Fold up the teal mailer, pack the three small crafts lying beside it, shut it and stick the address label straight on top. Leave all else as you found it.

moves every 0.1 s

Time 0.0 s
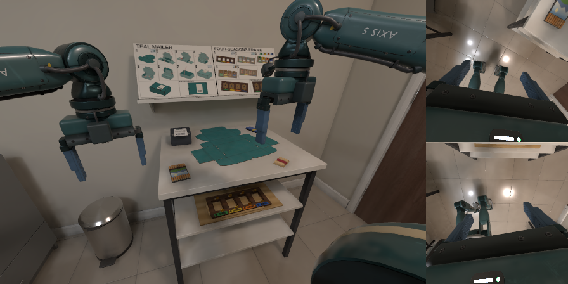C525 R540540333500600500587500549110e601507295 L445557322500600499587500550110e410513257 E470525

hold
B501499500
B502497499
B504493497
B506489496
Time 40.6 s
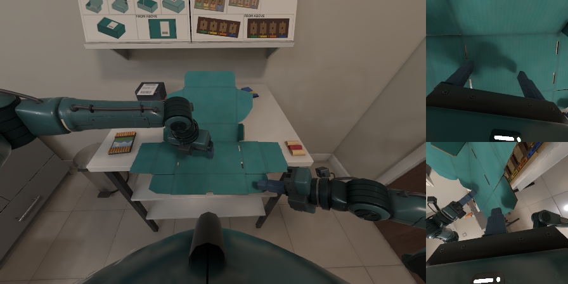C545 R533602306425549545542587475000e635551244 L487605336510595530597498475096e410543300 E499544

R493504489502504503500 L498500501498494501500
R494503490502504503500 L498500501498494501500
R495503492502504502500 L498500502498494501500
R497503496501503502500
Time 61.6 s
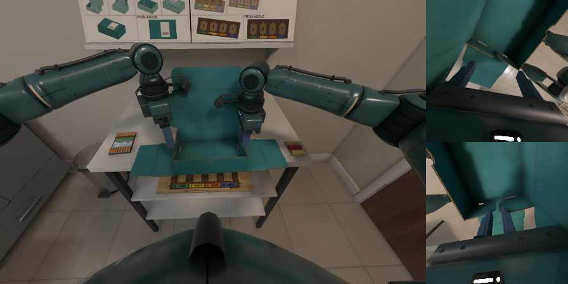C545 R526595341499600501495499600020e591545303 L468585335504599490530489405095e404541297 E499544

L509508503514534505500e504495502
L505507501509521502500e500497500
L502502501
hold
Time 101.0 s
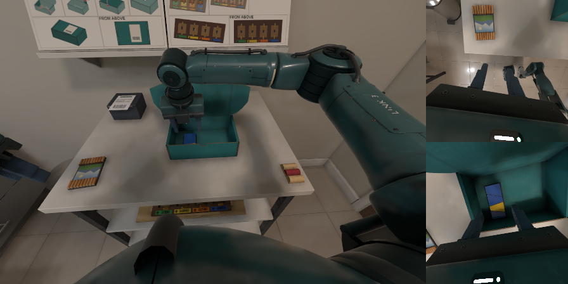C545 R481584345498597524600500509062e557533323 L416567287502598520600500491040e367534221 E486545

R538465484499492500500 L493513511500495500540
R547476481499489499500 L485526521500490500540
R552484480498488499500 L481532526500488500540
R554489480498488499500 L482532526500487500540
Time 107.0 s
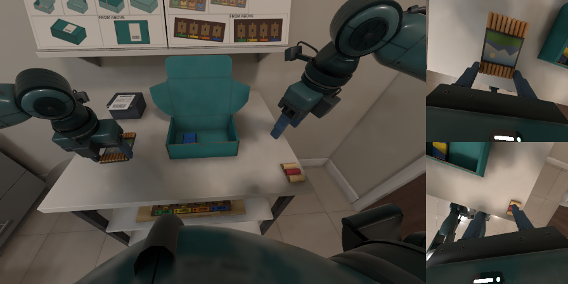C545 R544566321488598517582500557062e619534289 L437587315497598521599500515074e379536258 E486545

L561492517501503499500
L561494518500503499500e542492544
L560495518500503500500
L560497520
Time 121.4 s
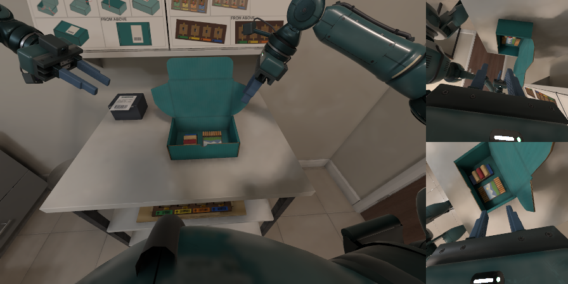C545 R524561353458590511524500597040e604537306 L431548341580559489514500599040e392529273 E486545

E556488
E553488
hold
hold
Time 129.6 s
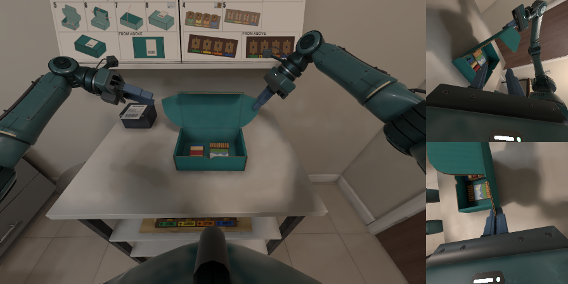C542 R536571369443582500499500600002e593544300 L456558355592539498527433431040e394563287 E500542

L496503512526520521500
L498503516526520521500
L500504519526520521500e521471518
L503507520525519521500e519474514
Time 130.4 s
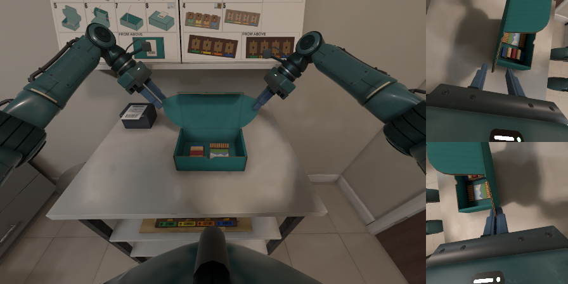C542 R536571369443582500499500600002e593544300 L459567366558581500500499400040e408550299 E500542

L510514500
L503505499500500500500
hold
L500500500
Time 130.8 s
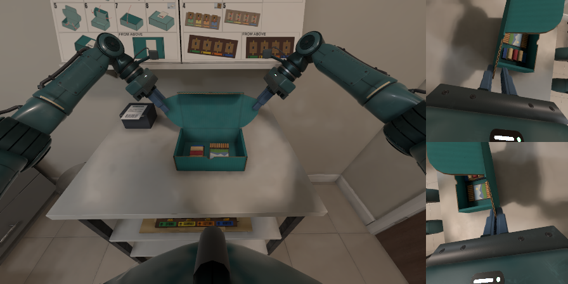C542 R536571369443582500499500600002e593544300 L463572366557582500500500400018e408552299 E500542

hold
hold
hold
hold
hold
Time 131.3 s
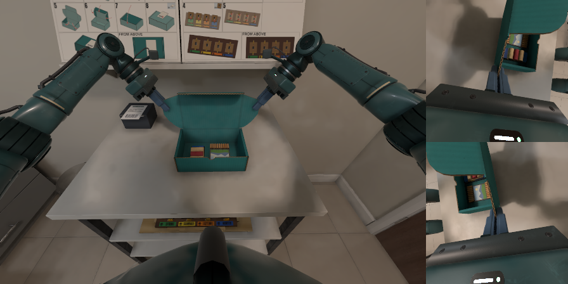C542 R536571369443582500499500600002e593544300 L462572366557582500500500400002e409552299 E500542

R500500496500512500500 L501500496500488500500
R499500492500525500500e531502482 L501500492500476500500
R497501488500531500500e533500478 L503499488501470500500
R496501487500534500500 L504499488500466500500
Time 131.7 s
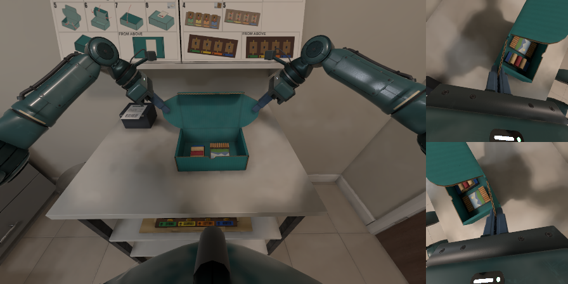C542 R536571366445582518530499595002e604544294 L463572363554582518530501405002e399556293 E500542

R494502487500536499500 L506499488501464499500e479502483
R493502488501536499500 L508500488501463499500e485498488
R491502488501536500500 L509500489502464499500
R491502490502536501500 L510500490502464498500
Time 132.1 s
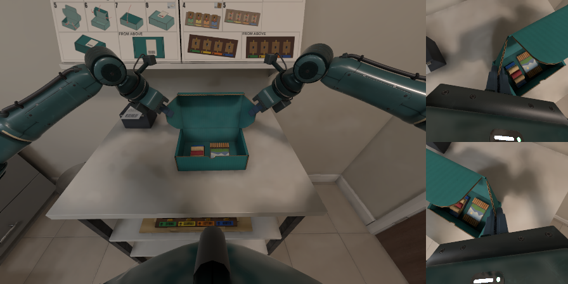C542 R532571360466580549580498560002e610542289 L467572357534580549580503441002e393556288 E500542

R490503491504536501500 L511500491503465497500
R490503491506534501500 L512501491505467497500
R490504492509532502500 L511503491508468496500
R491505492511530503500 L510505491511470495500
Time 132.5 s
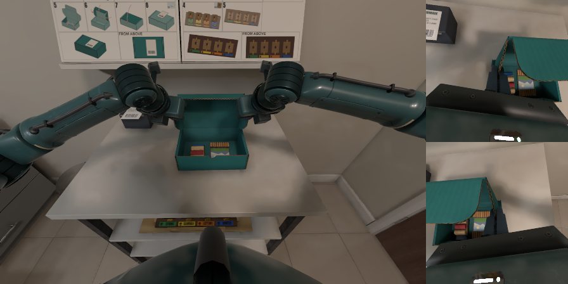C542 R527572356488575566598498519002e604540294 L471573354510574566598503482003e400558293 E500542

R493508491513524503500e478505515 L508507490512477495500
R495510490515518503500e484507511 L506508489514483495500
R498512490517511502500 L503510489516490496500
R500514490518505501500 L501513489518496498500
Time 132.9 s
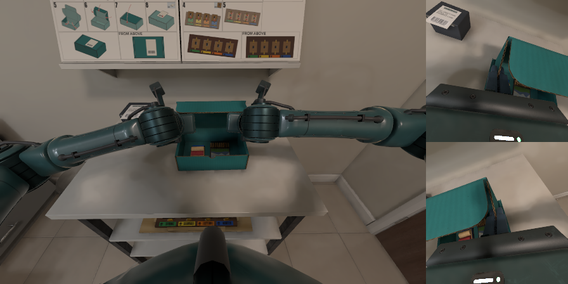C542 R524576351504555584600505493002e597544298 L474578349494555584600497509003e405564294 E500542

R502514491518502499500 L500513490518499499500
R502515492517500498500 L499514490517501500500e492513489
R503514494516500498500 L499513492516502500500
R503513495513500498500 L499512493513502500500
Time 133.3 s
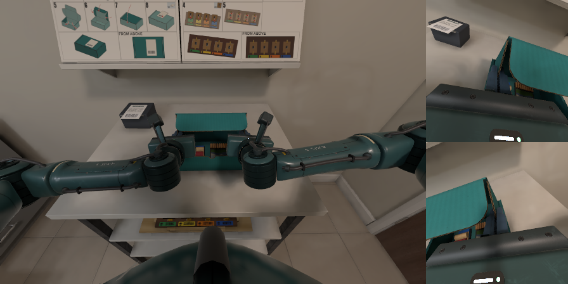C542 R525582347502531595600506496002e597552298 L474583345496531595600496506003e402570290 E500542

R502508498507501498500 L499508496507501500500
hold
hold
R502502502499501499534
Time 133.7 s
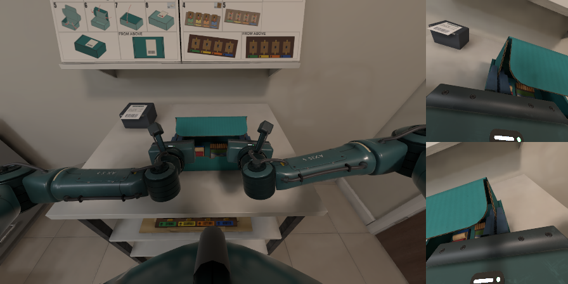C542 R525583346502527596600506496002e597554298 L474584344496527596600496505003e401572288 E500542

hold
hold
R499500501
hold
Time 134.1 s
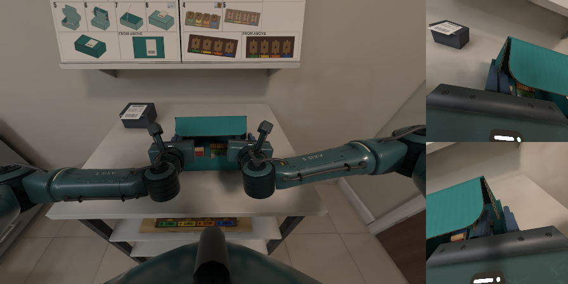C542 R525584346503527596600505496029e597554297 L474584344496527596600496506002e401572288 E500542

hold
R500499498
R500497491e499497501
R500494481499500500500e499496501
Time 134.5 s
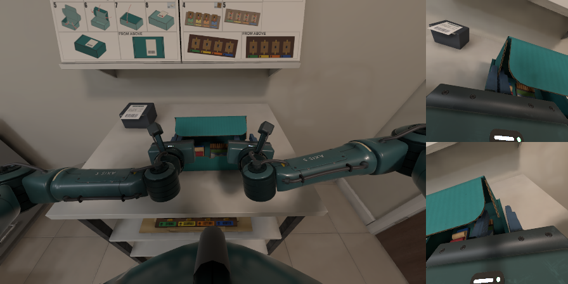C542 R525583343503528596600505495036e597554298 L474584344496527596600496506002e401572288 E500542

R503491471494499499500e503493499
R508489468487498498500e514492494
R521490481477496497500e533495479
R532493496469493496500e545496466
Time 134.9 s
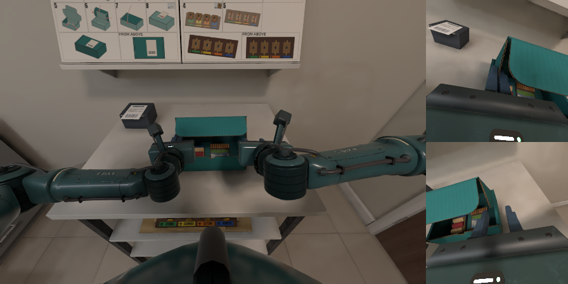C542 R532579334500552586600500500036e604551294 L474585344496527596600496505002e401572288 E500542

R525486502469484494500e541492466
R509473504474473493500e526481476
R499466505477467493500
R496464506478465493540
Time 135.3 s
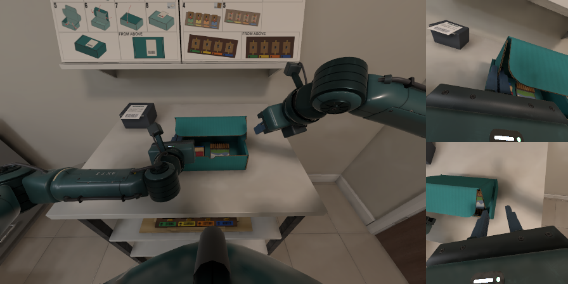C542 R536568335481578560594496534036e616544283 L474584344496527596600496505002e401573288 E500542

R492474506478464492540
R487489507480463490540
R478498508481464489535
R468500509482464488500
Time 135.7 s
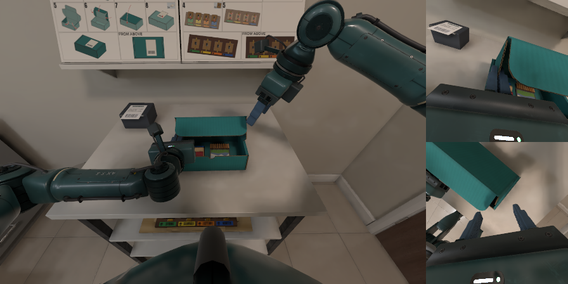C542 R530561339472594519562503578067e605538293 L474584344496527596600496506002e401572288 E500542

R460501510483465488500
R455502511485468488500e427478530
R456502510487472490500e427469519
R461501509490477492500e431475510
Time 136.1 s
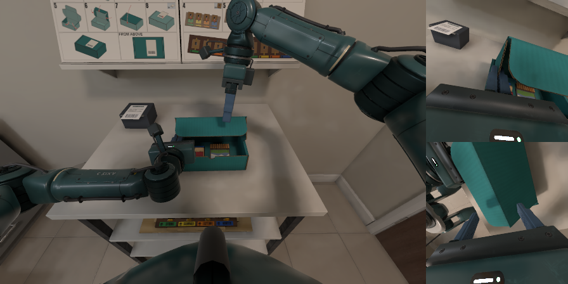C542 R509562343490598482515519597084e574529306 L474585344496527596600496506002e401572288 E500542

R467501509492482493500e433484503
R473501507493486494500e440492498
R486501504497493497500e468496498
R497501502
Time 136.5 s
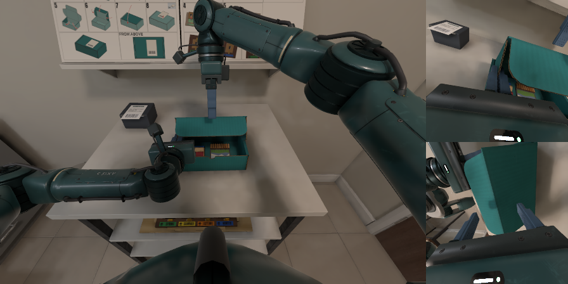C542 R500563345500596473500527596084e551525306 L474585344496527596600495505002e402573288 E500542

hold
hold
hold
hold
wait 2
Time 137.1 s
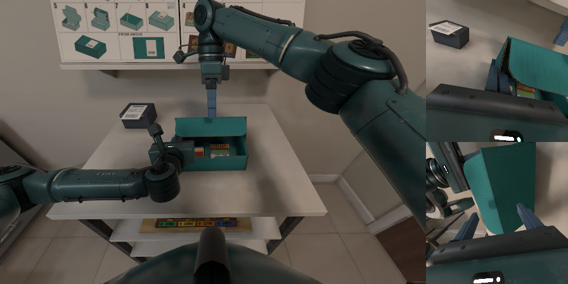C542 R500563345500597474500526597084e550524306 L474585344496527596600496505002e401573288 E500542

R500510498499499500500
R500520496499498500500
R499521496
R499516497500499500487
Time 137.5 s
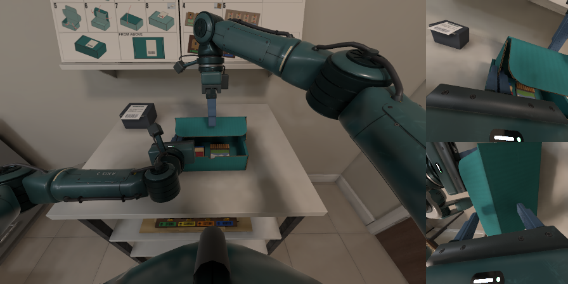C542 R499569344500596473498527596084e553528307 L474585344496527596600496505002e401573288 E500542

R500511499503499500500
R500506501508500500483 L500501500499500499530
R500504502510500500500
R500504502509500500500
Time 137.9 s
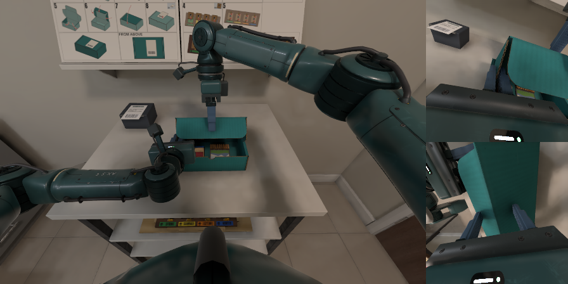C542 R499572344501598483498517598066e557529308 L474585344496527596600495506012e401573288 E500542

R500503502506500501500
R500501501 L500499499
L500497491
L501495482
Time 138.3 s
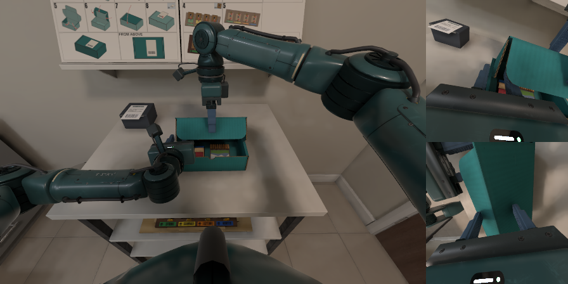C542 R499573344500599488497512599066e560528307 L474585343496528596600495506032e401573288 E500542

L501494478
L499494479498501501500e498499500
L487492486489508503500e475487487
R500500500500500499490 L474490494480515505500e453480469
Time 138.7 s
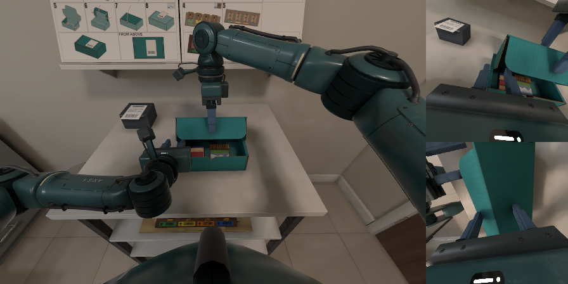C542 R499573344500599488497512599066e560528307 L473582334498531595600496503032e397571286 E500542

R500505500508500499500 L462487499477515505500e448471460
R501511499519500500481e525493497 L455485503477510504500
R501514499525500501500 L452482510480504503500
R501514499525500501490 L450483518483498502500
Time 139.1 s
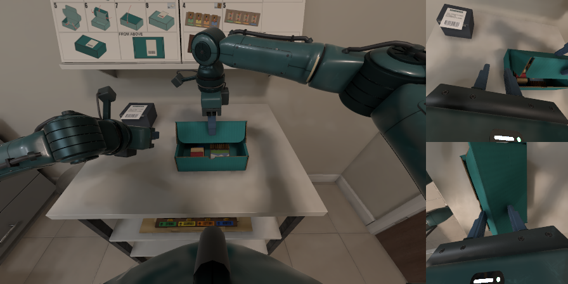C542 R499576344500599511498489599044e567526307 L453574336511563577599501485032e378557270 E500542

R501514500524500500490 L463489517489497501500
R501514500523500500500 L485496508
R501514498520499501500 L497499502499499500500
R500513496516499500500
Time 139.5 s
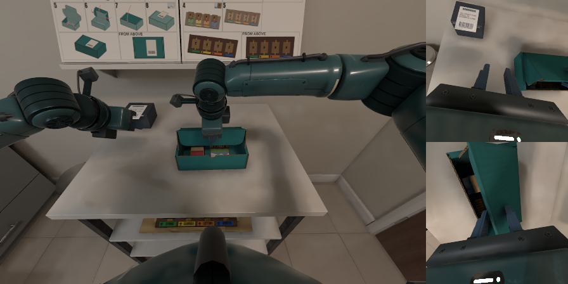C542 R499581343499589545498455589036e574525305 L443571340509571570599500488032e376553266 E500542

R500513496513500500500
R500512497512500500500
R500511498510500500500
R500511498508500500520e497501501
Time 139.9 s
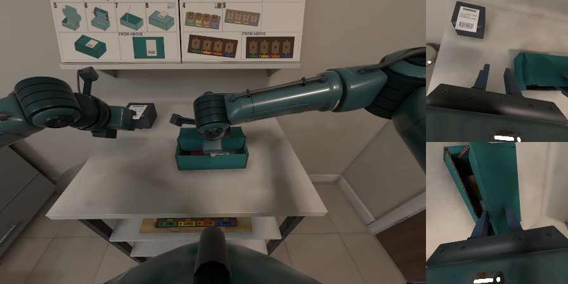C542 R499586342499579561499439579036e574527306 L443571340508571570599500488032e376553266 E500542

R500508496499500500500 L500501500
R500504494486500499528
R501502492478500499500
R500502490475500500512
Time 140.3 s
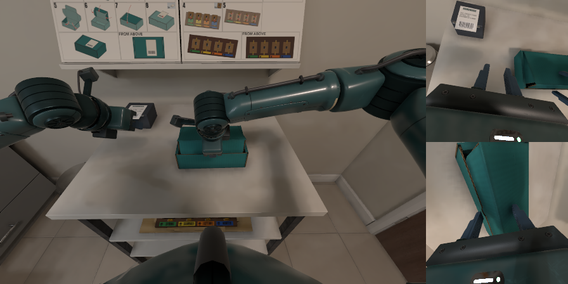C542 R499588339499585552498448585064e574527306 L443571340508571570599500488032e376553266 E500542

R500503490478500500500
R500505492483500500500
R500507491488500500500
R500509489490500499500
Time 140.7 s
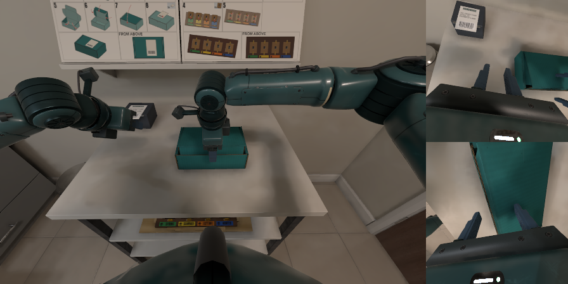C542 R500589335499597524498476597072e573530306 L443571340508571570599500488032e376553266 E500542

R500510490492499499500
R500511493493499500500
R500511497496500500500
R500509499
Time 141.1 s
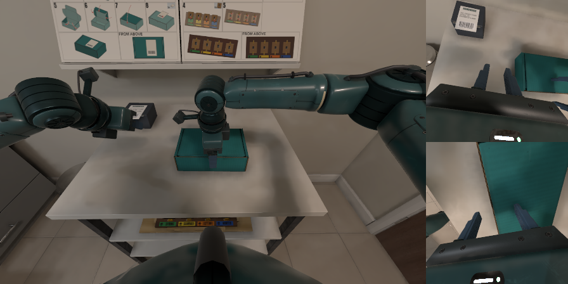C542 R500593332499599515498485599072e573533307 L443571340508571570599500488032e376553266 E500542

R500506499
hold
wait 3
L500501501
hold
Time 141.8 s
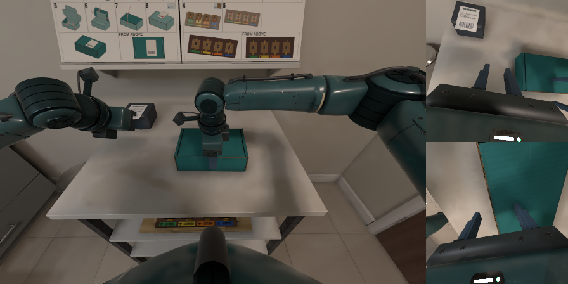C542 R499594332499599516498484599072e573533307 L443572340508571570599500488032e376553266 E500542

hold
R500503499 L498501502499501502494
R500492499496500499500 L490503509495506511500
R500478500494500499460e496488499 L482505516491511521500
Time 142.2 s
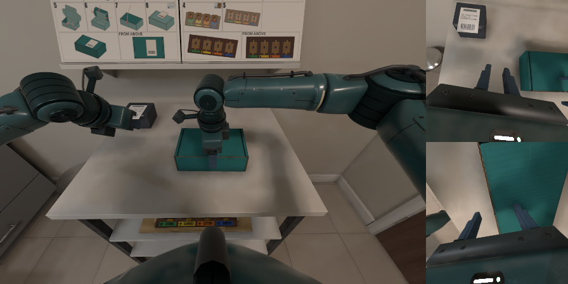C542 R500591332500599512498488599072e573533307 L440572343504575566598511482026e376552268 E500542

R501464508494500500460e496482498 L479505518491514526500
R502459517494500500460 L480504517495514528500
R503463528495500500466 L481505517499515528500
R504470538495500500500 L481505517502516527500
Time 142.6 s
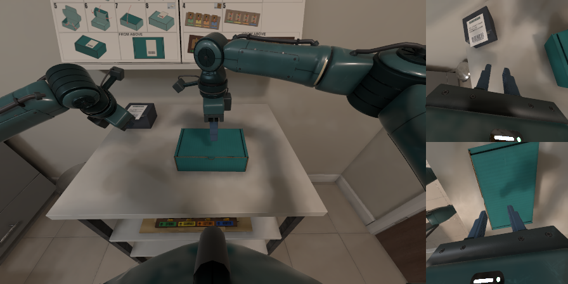C542 R501575342500600504498496600040e569526306 L431575350486577563579547460026e380551273 E500542

R504478542496500500500 L481504516506517526500
R503484540497500500500 L481504515509518525500
R502492525 L483504514511518523500
L484504514513519522500
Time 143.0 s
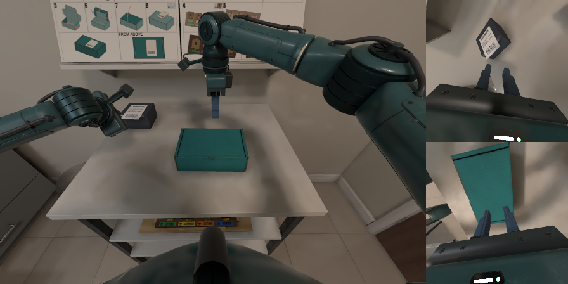C542 R502569355500600499497501600028e559526307 L423577357480560578543577452026e377551269 E500542

L484504514515519520500
L484503514517520518500
L484503514518521516500
L486503511517520513500
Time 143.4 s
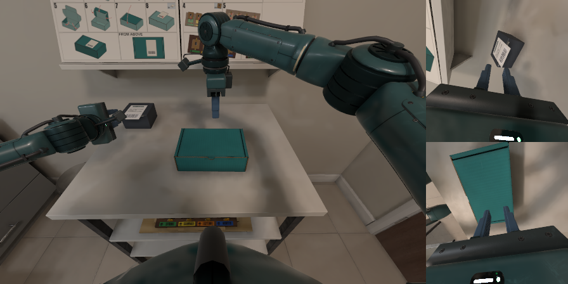C542 R502569355500600500497500600028e559526307 L417578363491537592510593464026e371552257 E500542

L492503506511512508500
L498502502504504502500
hold
hold
hold
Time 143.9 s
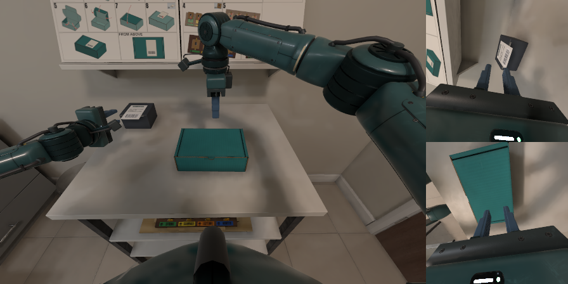C542 R502569355500600500498500600028e559526307 L415579365500527596500596473026e370552253 E500542

hold
hold
L500499499
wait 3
L500515512
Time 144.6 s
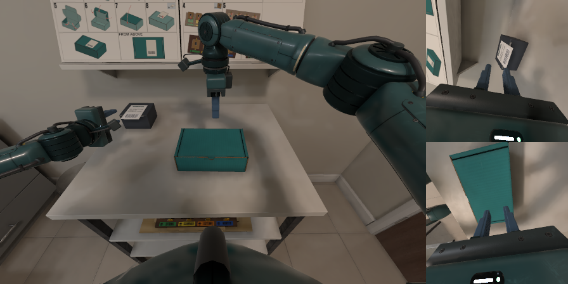C542 R502569355500600500498500600028e559526307 L415579364500527596500596473026e370552253 E500542

L500529524
L501534528e512516524
L501530528e513514524
L500518527
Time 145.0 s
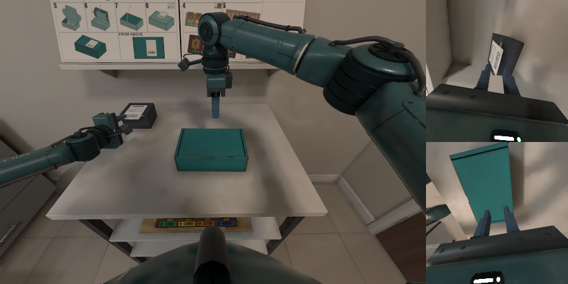C542 R502569355500600500498500600028e559526307 L415590374500527596501596473026e375559262 E500542

L500508524
L500501520
L500500515500500500474
L500500508
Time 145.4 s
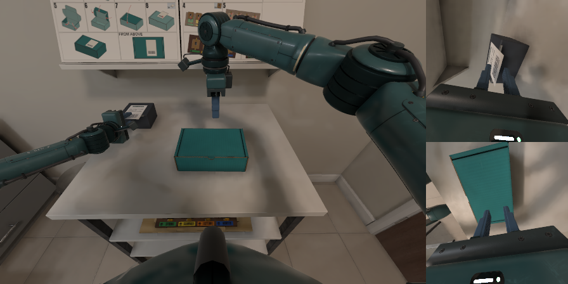C542 R502569355500600500498500600028e559526307 L415593385500527596501596473022e379561269 E500542

hold
hold
hold
hold
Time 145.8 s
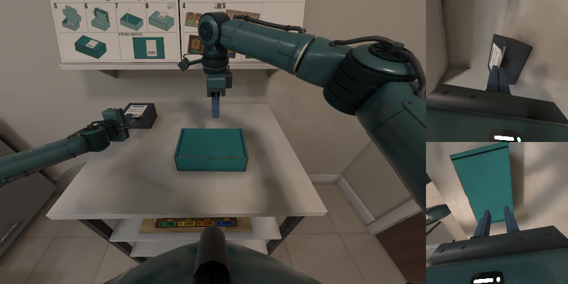C542 R502569355500600500498500600028e559526307 L415592386500526596500596474000e379561269 E500542

hold
hold
L500503489498500500500
L500499477
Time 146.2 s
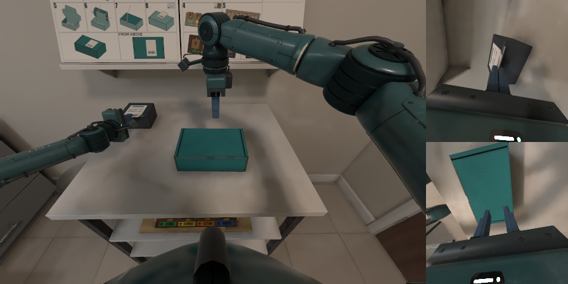C542 R502570355500600500498500600028e559526307 L415592385500526597500597474000e378561268 E500542

L500492462
L499485457
L500481456
L502480456
